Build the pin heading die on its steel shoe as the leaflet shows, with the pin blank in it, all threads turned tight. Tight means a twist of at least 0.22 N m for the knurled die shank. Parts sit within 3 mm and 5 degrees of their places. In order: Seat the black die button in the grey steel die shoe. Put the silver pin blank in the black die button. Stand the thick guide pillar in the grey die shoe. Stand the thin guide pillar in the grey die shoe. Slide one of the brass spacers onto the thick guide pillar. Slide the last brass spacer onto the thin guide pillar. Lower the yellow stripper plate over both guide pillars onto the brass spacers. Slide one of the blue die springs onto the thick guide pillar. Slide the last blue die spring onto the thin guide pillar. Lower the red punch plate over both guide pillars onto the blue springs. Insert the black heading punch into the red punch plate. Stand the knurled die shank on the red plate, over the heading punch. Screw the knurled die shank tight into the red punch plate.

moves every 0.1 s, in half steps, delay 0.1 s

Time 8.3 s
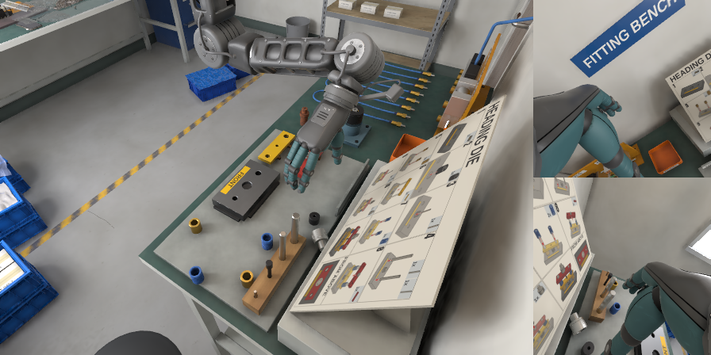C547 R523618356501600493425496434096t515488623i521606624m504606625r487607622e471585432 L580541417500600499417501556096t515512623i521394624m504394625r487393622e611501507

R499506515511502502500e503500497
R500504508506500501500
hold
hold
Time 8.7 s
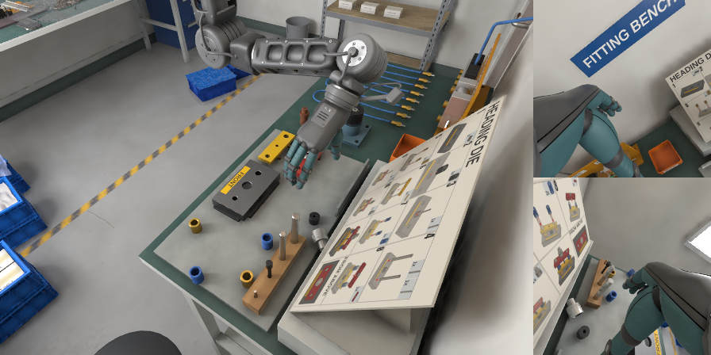C547 R523619359500600500425500434096t515488623i521606624m504606625r487607622e471585432 L580541417500600499417501556096t515512623i521394624m504394625r487393622e611501507

hold
Rm500498500
Ri498500500m500481499r500489501
Ri496500500m500456485r500458494
Ri495500500m502445462r502437467
Rm502460457r503450448
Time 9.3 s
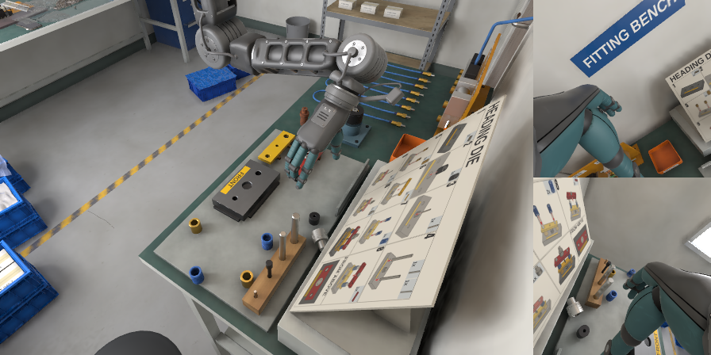C547 R523619359500600500425500434085t515488623i518606624m504571617r487576620e471585432 L580541417500600499417501556096t515512623i521394624m504394625r487393622e611501507

Ri498500500m502483470r502479458
Rr501496480
Rm500499494r500499493
Rt500501500i500499500m500500495r500500495
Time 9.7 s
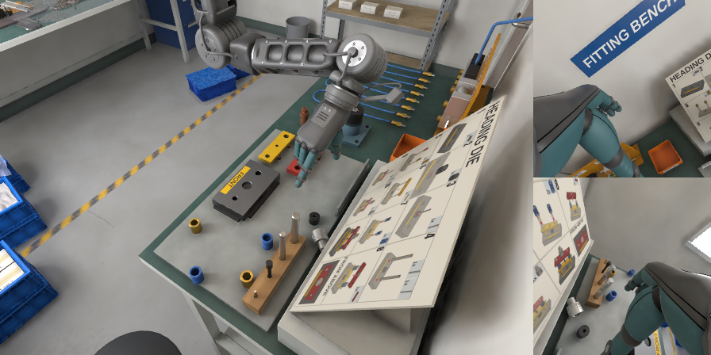C547 R523619359500600500425500434072t515488623i515605624m506543579r490539571e471585432 L580541417500600499417501556096t515512623i521394624m504394625r487393622e611501507

R500512500500498500500t500512501i500489501
R500534500500492500500t500515501i500487501
R498560500500486500500t500515501i500485501
R498582498500480500500t500513500i500486500e461500488
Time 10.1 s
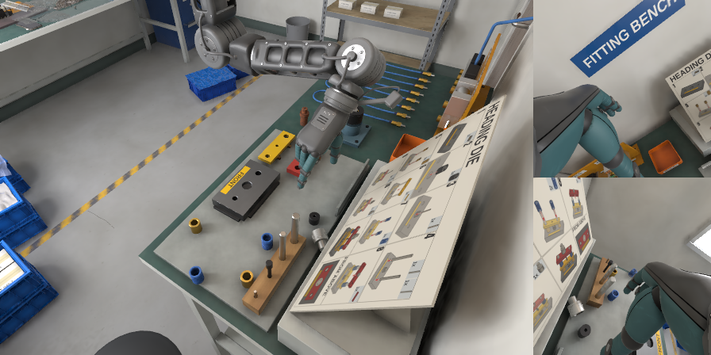C547 R523624359500600500428500431053t515501624i515593625m506544574r490540567e469585433 L580541417500600499417501556096t515512623i521394624m504394625r487393622e611501507

R498594498500478500500t500514500i500487500e444496459
R495596497500476500500t500513500i500488500e440492441
R496584499500480498500t500501500i500499500e455492453
R498564498500486498500t501512498i501487498m500500498r500500498e476494475
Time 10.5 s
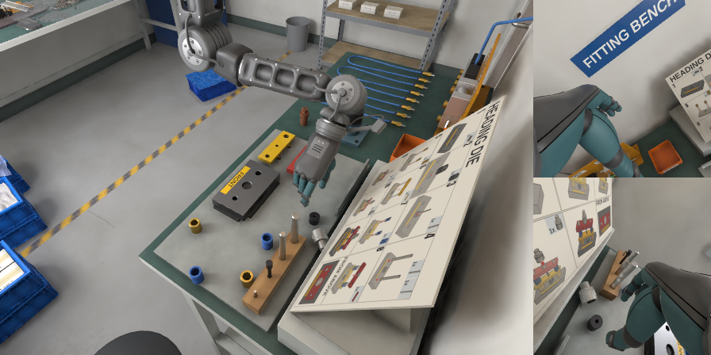C547 R522644358499600500440499420029t515516624i515577625m506544574r490540566e458584423 L580541417500600499417501556096t515512623i521394624m504394625r487393622e611501507

R500536500502490498500t500502500i500496500m501500500r500500499
Rt499503500m500500501
R500502500500500500500t500508499i500493499m500500501
R500500500t502526493i503475492m500500497r500501498
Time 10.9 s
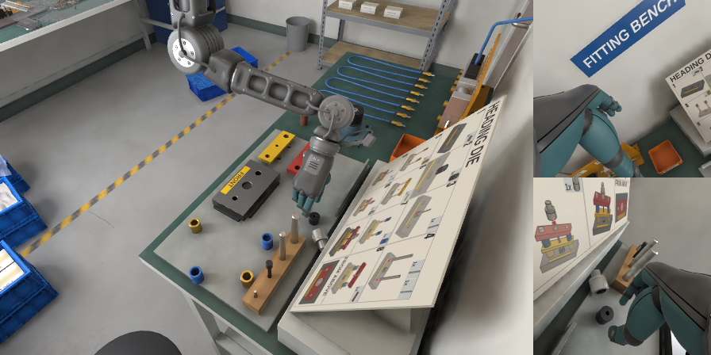C547 R522650358500600500445500417023t515520624i516572625m506543574r490540565e457584422 L580541417500600499417501556096t515512623i521394624m504394625r487393622e611501507

Rt500499500i499502500m499500500r500500501
R505506493m500500501
R511520485
R513530485e518500482
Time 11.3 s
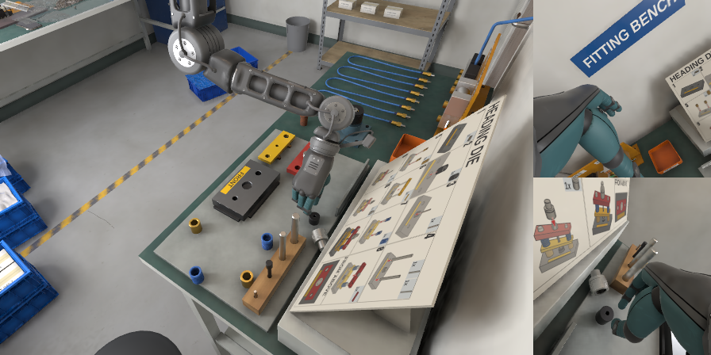C547 R523651357500600500444500417018t515524624i515570625m506543574r490540566e459584421 L580541417500600499417501556096t515512623i521394624m504394625r487393622e611501507

R507534492e512498481
R501524496
R500510498
R500502500
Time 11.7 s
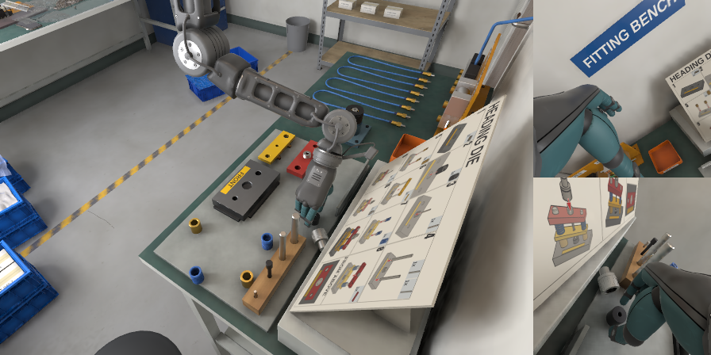C547 R524657356500600500444500417023t515520624i515573625m506543574r490540566e461583419 L580541417500600499417501556096t515512623i521394624m504394625r487393622e611501507

hold
Rt500501500
Rt500505500i500496500
hold
R500500502
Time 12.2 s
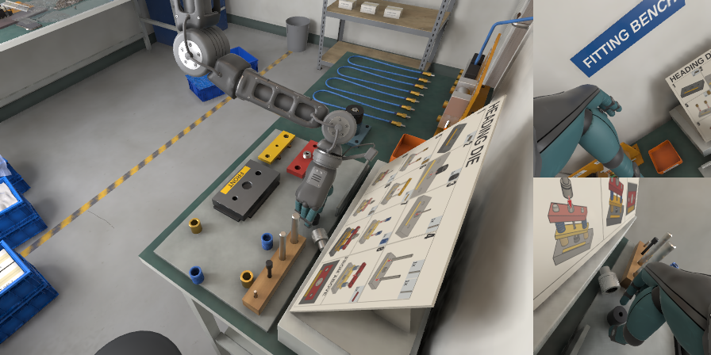C547 R524657356500600500444500417019t515523624i515571625m506543574r490540566e461583419 L580541417500600499417501556096t515512623i521394624m504394625r487393622e611501507

Rt500503500i500496500
Rt500503500
Ri500496500
Rt500503500i500496500
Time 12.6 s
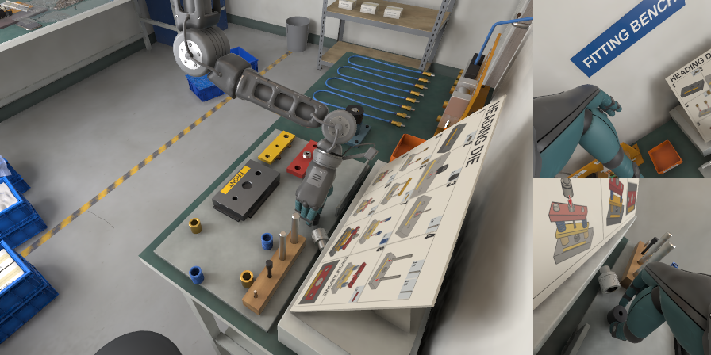C547 R524657356500600500444500417013t515527624i515567625m506543574r490540566e461583419 L580541417500600499417501556096t515512623i521394624m504394625r487393622e611501507

Rt500503500i500496500
Rt500501500i500499500
Rt500508498i501492498m500500498r500500498
Rt502516495i503484495m500500497r500500497
Rt502520494i503480493m500500497r500500497
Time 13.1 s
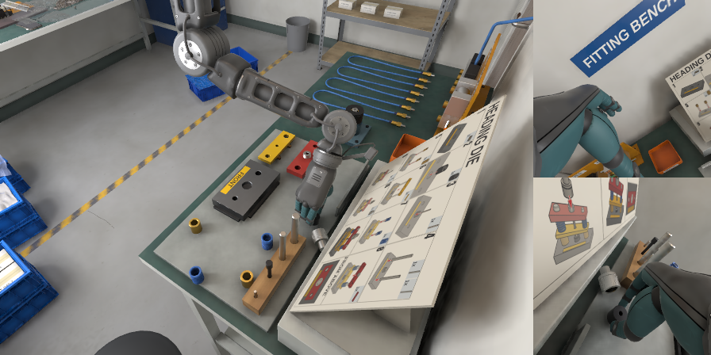C547 R524657356500600500444500417011t515528624i515564625m506544573r490540565e461583419 L580541417500600499417501556096t515512623i521394624m504394625r487393622e611501507

Rt502519494m500500497r500500497
Rt502520494i503480493m500500497r500500497
Rm500500497r500500497
Rt502521493m500500497r500500497
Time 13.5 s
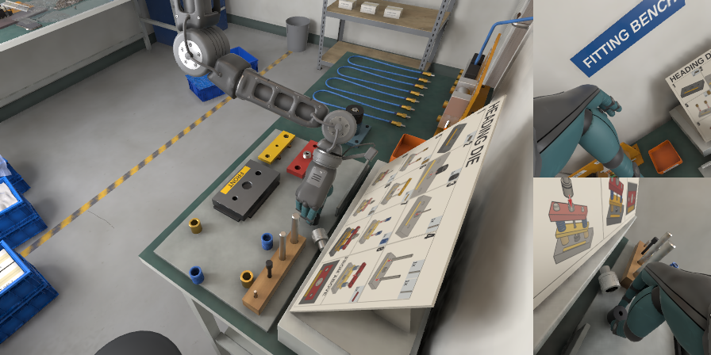C547 R524657356500600500444500417009t515529624i515563625m507544569r490540561e461583419 L580541417500600499417501556096t515512623i521394624m504394625r487393622e611501507

hold
R498488500500498500500m500500497r500501497
R496466501500496500500
R472458512500482500500m500500497
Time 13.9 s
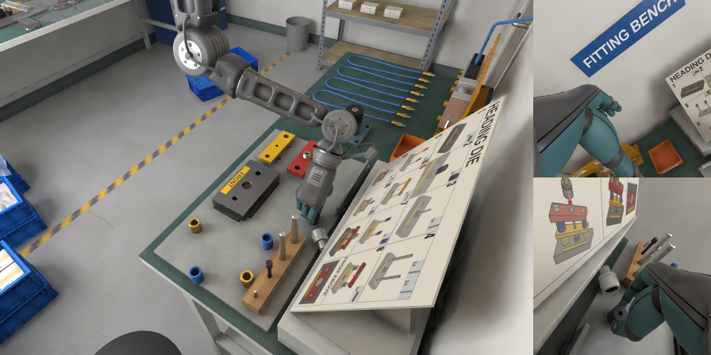C547 R524656356500600500445500416009t515529624i516564625m507544566r490541558e459583419 L580541417500600499417501556096t515512623i521394624m504394625r487393622e611501507

R437466530500460500500m500501498r500501499
R407474545500444500500e344458508
R402474548500438500500e334434498
R404474548500436500500m500501499r500502499e342412488
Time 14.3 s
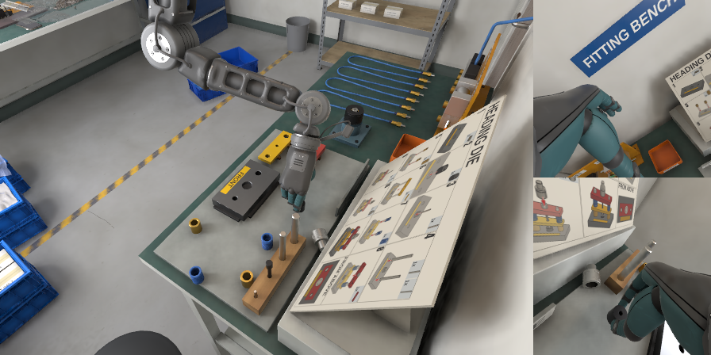C547 R510648363500600500473500404010t515529624i516564625m507545563r490542556e430575421 L580541417500600499417500556096t515512623i521394624m504394625r487393622e611501507

R404480550502436500500e356392480
R404494550502436500500e378384474
R408508547500438500500e404386474
R421518540500448500500
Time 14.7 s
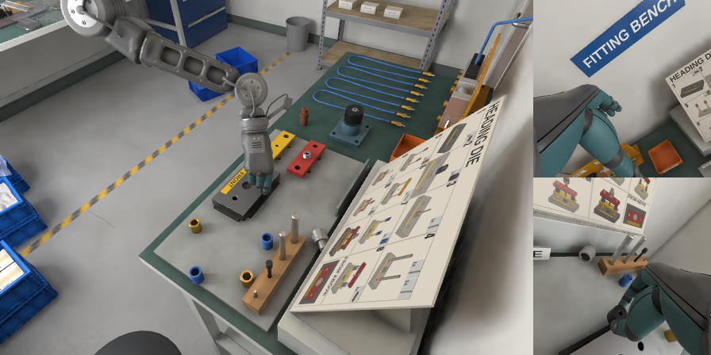C547 R490645373500600500521500402010t515529624i516564625m507546563r490544555e404552416 L580541417500600499417501556096t515512623i521394624m504394625r487393622e611501507

R441520531502462500500
R467516517502478500500
R487508507
hold
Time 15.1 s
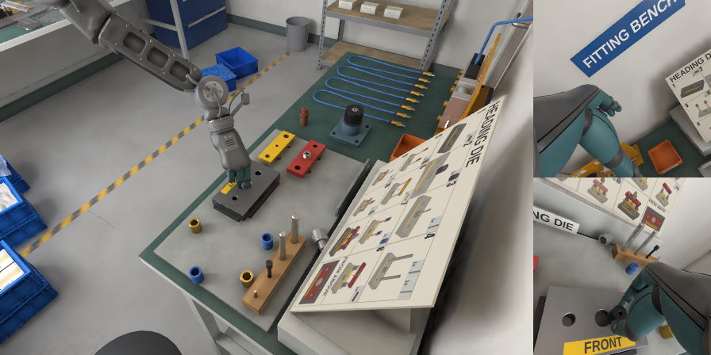C547 R479649379500600500544500410010t515529624i516564625m507546563r490544555e398543414 L580541417500600499417501556096t515512623i521394624m504394625r487393622e611501507

R500500500500500500500
hold
hold
R507500503
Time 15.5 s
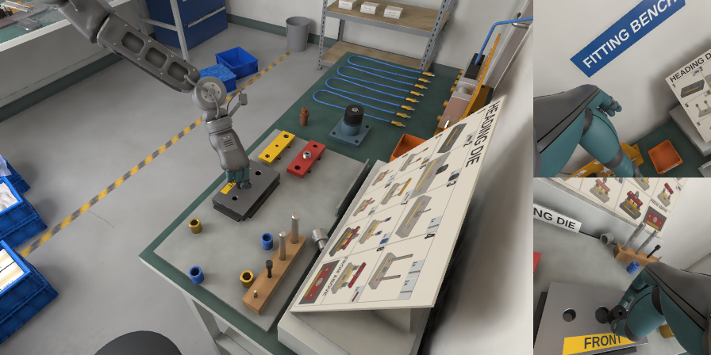C547 R479649379500600500544500410010t515529624i516564625m507546563r490544555e398543415 L580541417500600499417501556096t515512623i521394624m504394625r487393622e611501507

R514502507498500500500
R517504511
R515506511
R511504506
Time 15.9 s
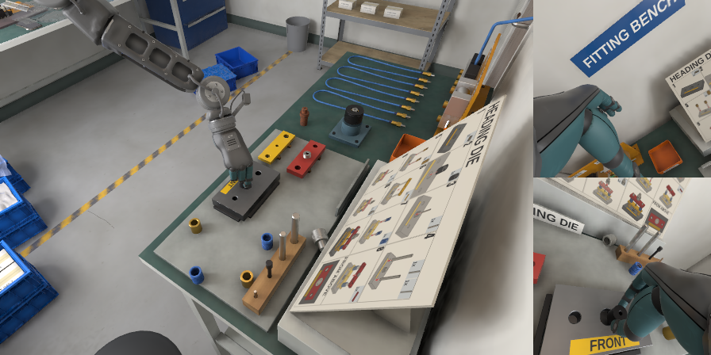C547 R482650381500600499544499410010t515529624i516564625m507546563r490544555e400546416 L580541417500600499417501556096t515512623i521394624m504394625r487393622e611501507

hold
Rt503520494
hold
hold
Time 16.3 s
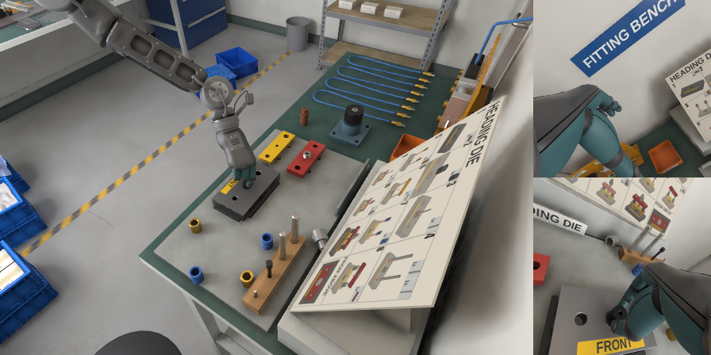C547 R483650381500600499544499410010t515529624i516564625m507546563r490544555e400547416 L580541417500600499417501556096t515512623i521394624m504394625r487393622e611501507

R500500500
R500504500
R500508500
R500508500
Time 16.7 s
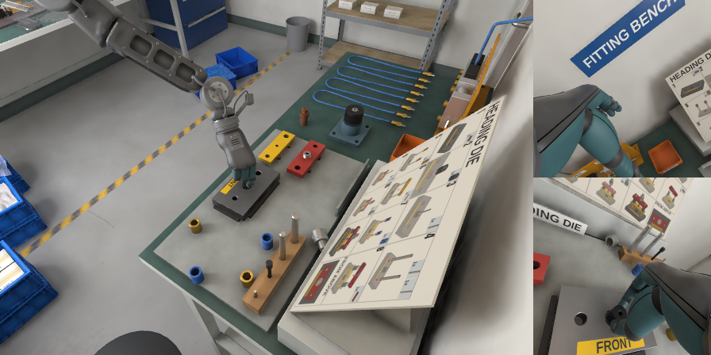C547 R483651381500600499544499410010t516529624i516564625m507546563r490544555e400547417 L580541417500600499417501556096t515512623i521394624m504394625r487393622e611501507

R500506500
R500506500
R500506500
hold
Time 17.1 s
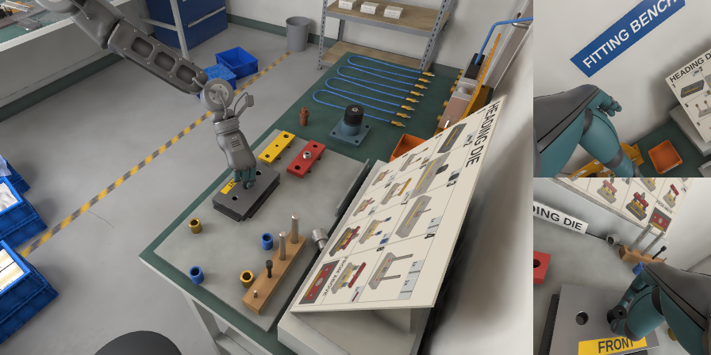C547 R483652381500600499544499410010t516529624i516563625m507546563r490544555e401548417 L580541417500600499417501556096t515512623i521394624m504394625r487393622e611501507

hold
Rt502515496i502486496
R500502500t500504499i500496499
Rt500499500i500501500
R498498500t500497500i500503500
R497484505t500495500i500505500m500500501e492486492
R496470509t500494500i500506500m500499505r500498504
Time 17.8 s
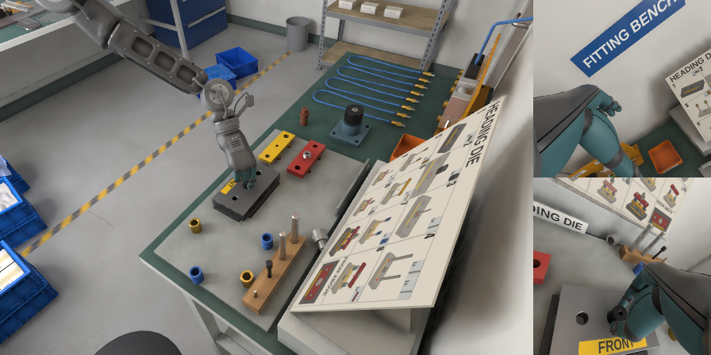C547 R483650382500600499544499410016t515526624i515568625m507546563r490544555e400547416 L580541417500600499417501556096t515512623i521394624m504394625r487393622e611501507

R491474523502500500500t500496500i500505500m500499506r500497506
R485490534i500502500m500500506r500498507
R490500527m500500506r500499506
Rm500499505
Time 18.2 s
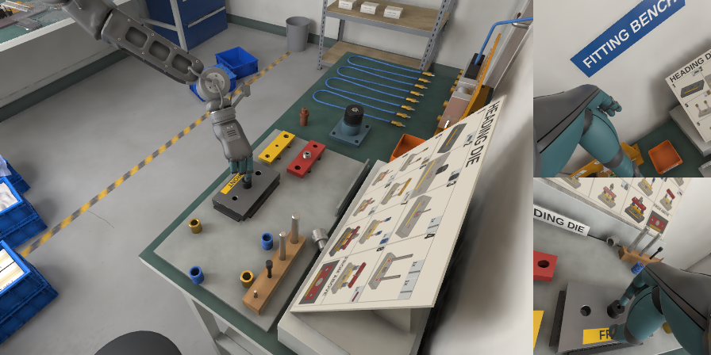C547 R481647387500600500544500410021t515522624i515572625m507545570r490541563e397544419 L580541417500600499417501556096t515512623i521394624m504394625r487393622e611501507

R500500500r500500503
hold
Rr500500501
Rm499500501
R500504500
R500508500
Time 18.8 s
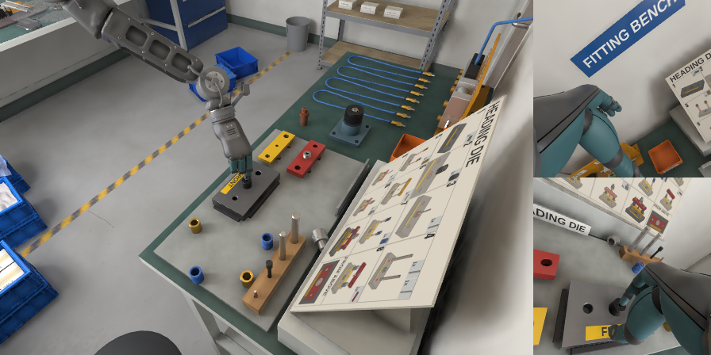C547 R481647387500600500544500410021t515522624i515572625m506543574r490541566e397544419 L580541417500600499417501556096t515512623i521394624m504394625r487393622e611501507

R500512500
R500514500
R498516502
hold
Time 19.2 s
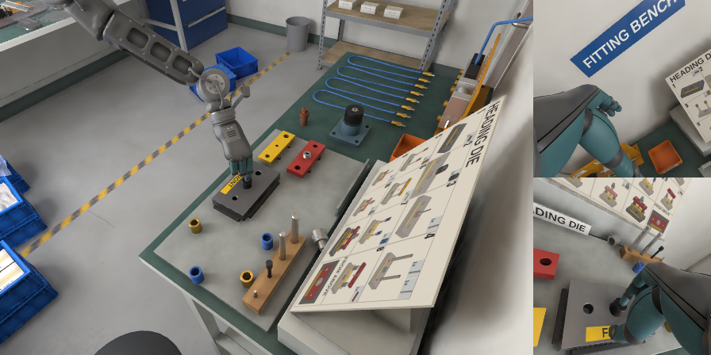C547 R481649386501600499544499410021t515522624i515572625m506543574r490541566e398545420 L580541416500600499417501556096t515512623i521394624m504394625r487393622e611501507

hold
R495512505
hold
Ri499499501
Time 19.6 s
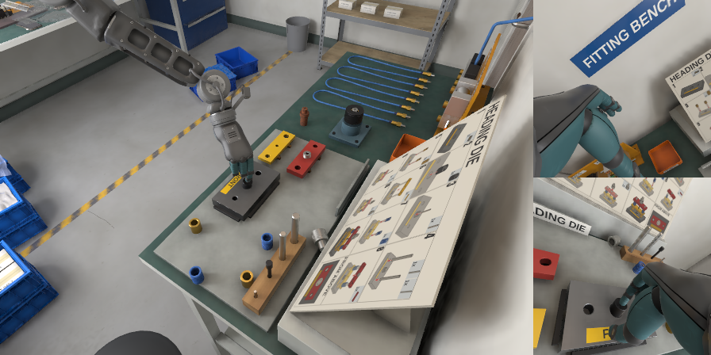C547 R481649386501600499544499410021t515522624i515572625m506544574r490541566e398545420 L580541416500600499417501556096t515512623i521394624m504394625r487393622e611501507

R495512505502500502500
hold
R493512506
hold
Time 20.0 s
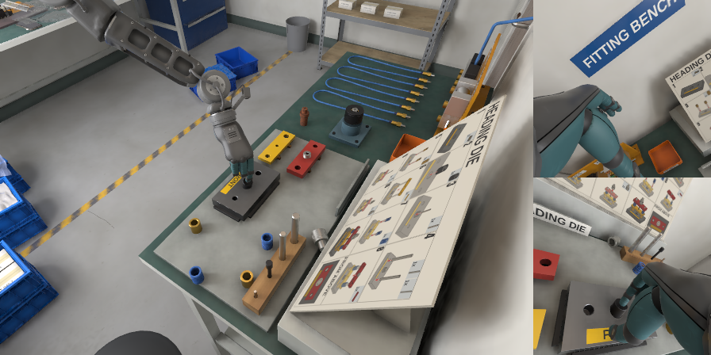C547 R481649386501600498545498411021t515522624i515571626m506543574r490541566e398545421 L580541416500600499417501556096t515512623i521394624m504394625r487393622e611501507

R498494502500500502500t500499500i500501500
R497480503502502502500
R496470501504510501500
R497472495505530503500
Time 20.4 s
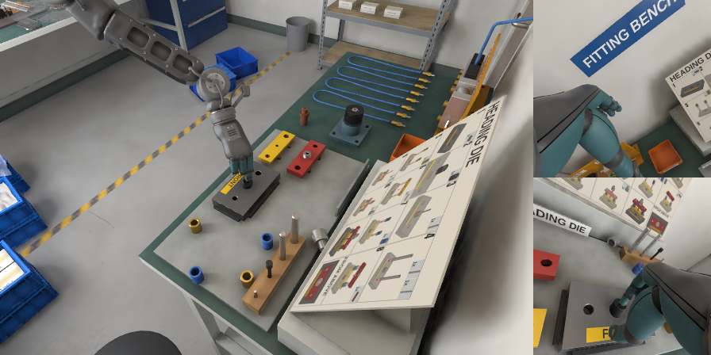C547 R481646387501600499544499410022t515521624i515572626m506543574r490541566e397543420 L580541417500600499417501556096t515512623i521394624m504394625r487393622e611501507

R500480490505550503500e512530536
R504492489504562501500e525550550
R501500485504566501500e536560553
R501506487506566501500e543562554
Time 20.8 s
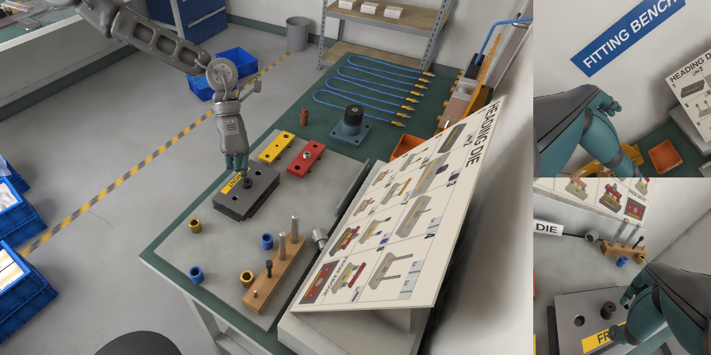C547 R481643385500600503507503400022t515521624i515573626m506543574r490541566e401552430 L580541417500600499417501556096t515512623i521394624m504394625r487393622e611501507

R501506487506558501500e545556545
R500504492504544501500e538542533
R499502494502530500500e525526519
R499500496500514500500
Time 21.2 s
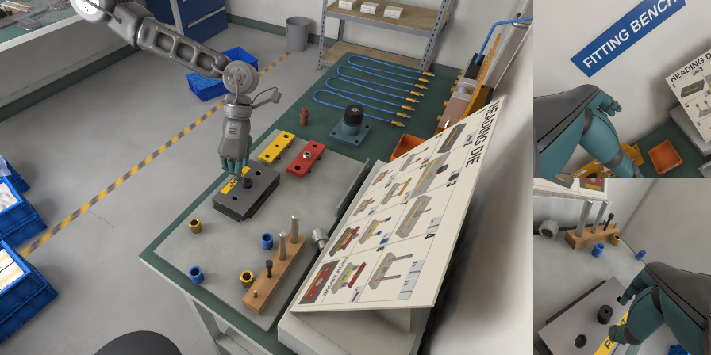C547 R481644382502600507469507405022t515521624i515573626m506543574r490541566e409561437 L580541417500600499417501556096t515512623i521394624m504394625r487393622e611501507

hold
hold
R511514494498498500500
R520528487
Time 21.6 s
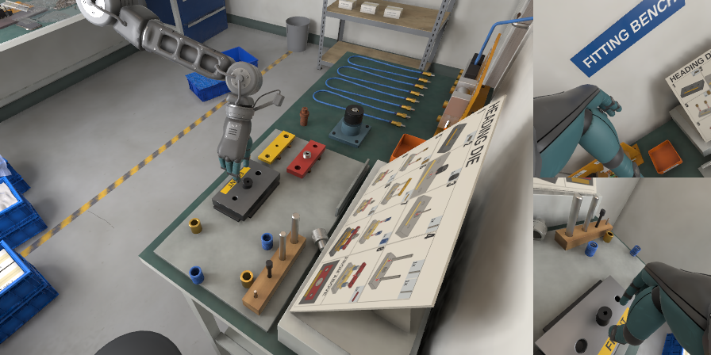C547 R481644382502600506466507406022t515521624i515573626m506543574r490541566e410563437 L580541417500600499417501556096t515512623i521394624m504394625r487393622e611501507

R518536490498500500500
R507536496
R500524502
R500508500
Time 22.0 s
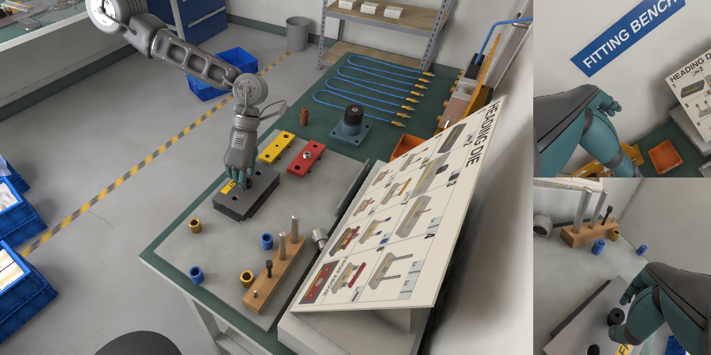C547 R484651380502600505466506406022t515521624i515573626m506543574r490541566e414566437 L580541417500600499417501556096t515512623i521394624m504394625r487393622e611501507

hold
hold
R498500500t500505500i500493499
hold
Ri500494500
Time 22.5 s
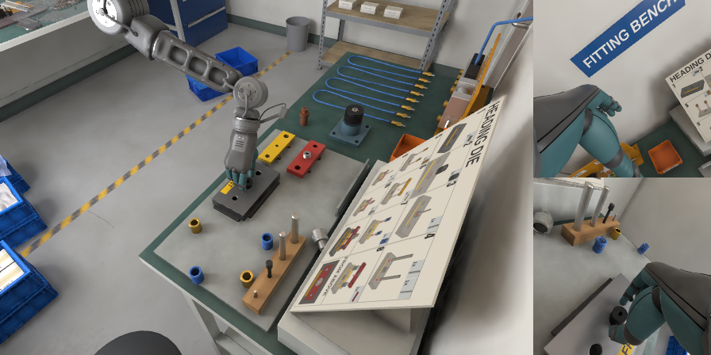C547 R483652380502600505466506406018t515523624i515569625m506543574r490541566e414566437 L580541417500600499417501556096t515512623i521394624m504394625r487393622e611501507

Rt500504500i500496500
Rt500504500i500496500
Rt500504500
Rt500504499i500494499
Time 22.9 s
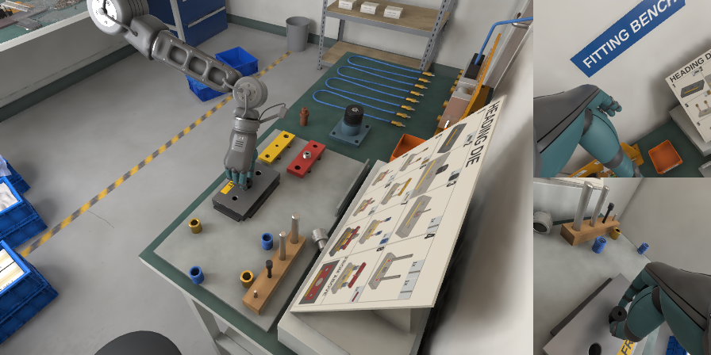C547 R483652380502600505466506406012t515527625i515565626m506543574r490541566e414566437 L580541417500600499417501556096t515512623i521394624m504394625r487393622e611501507

Rt501512497i502487496m500500497r500500497
Rt502519494i504480493
Rt502520493i504479492m500500497r500500497
R500500500t502521493i503479492m500500497r500500497
Rm500500497
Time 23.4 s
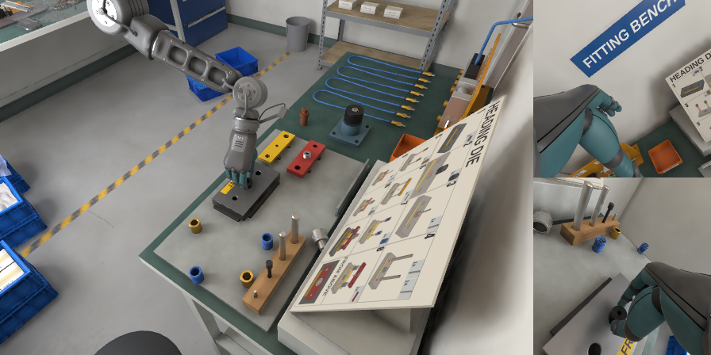C547 R483652380502600505466506406010t515529624i517564625m506544570r490541562e414566437 L580541417500600499417501556096t515512623i521394624m504394625r487393622e611501507

Rm500500497r500500497
R500498498m500500497r500501497
R501486496497500497500
R500474490494500491500t503520494m501500497r500501497
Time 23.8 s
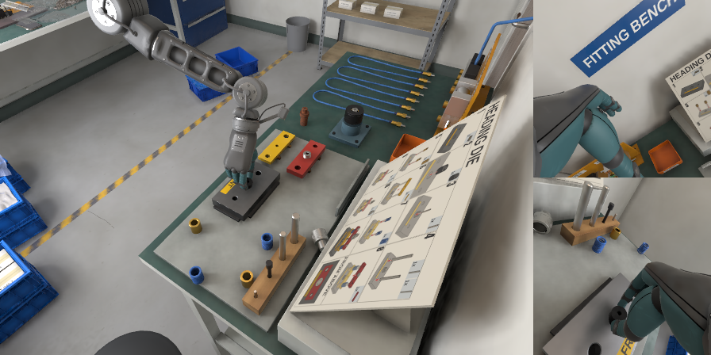C547 R483651380503600505466506406010t515529624i516564625m506544567r490541559e414566437 L580541417500600499417501556096t515512623i521394624m504394625r487393622e611501507

R502472479490500484500
R504482471487500476500m500500497r500501498e478478503
R502494473484500473500e481480506
R501498475484500475500
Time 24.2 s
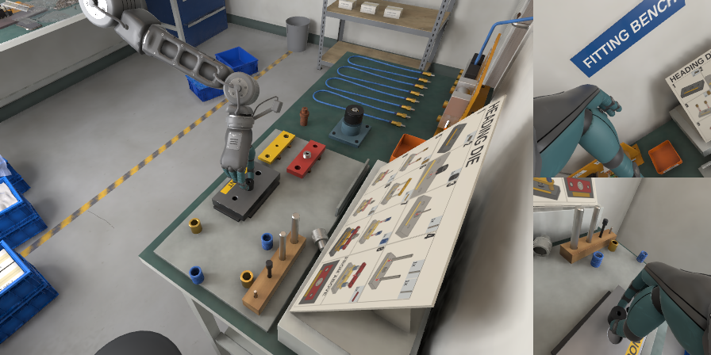C547 R484647375518598496467502406010t516529624i516563625m506544563r490543556e409562438 L580541417500600499417501556096t515512623i521394624m504394625r487393622e611501507

R502510481489500480500m500501499
R501522487493500487500
R501516494
R502506498
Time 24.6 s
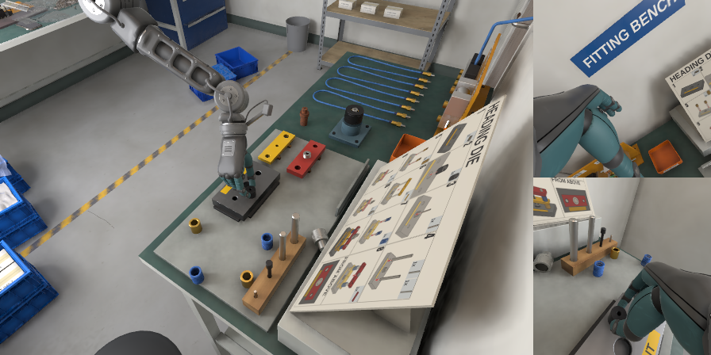C547 R485650371528596490467500406010t516529624i516563625m506545562r490543556e410562440 L580541417500600499417501556096t515512623i521394624m504394625r487393622e611501507

R500500500
hold
hold
R500504500
R500508500
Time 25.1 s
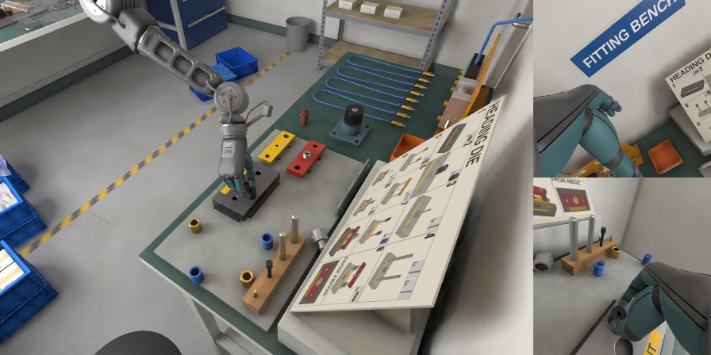C547 R485650371528596490467500406010t516529624i516563625m506545562r490543556e410562440 L580541417500600499417501556096t515512623i521394624m504394625r487393622e611501507

R500510500
R500500500
hold
hold
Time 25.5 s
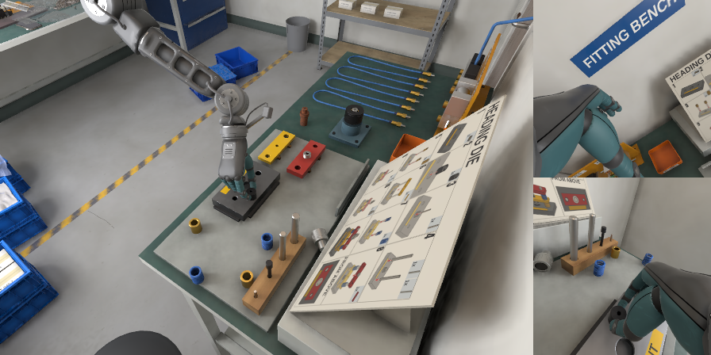C547 R485651371528596490467500406010t516528624i516563625m506545562r490543556e410562440 L580541417500600499417501556096t515512623i521394624m504394625r487393622e611501507

hold
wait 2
Ri502481494
Rt501510498i501491498
Rt500499500i501500500
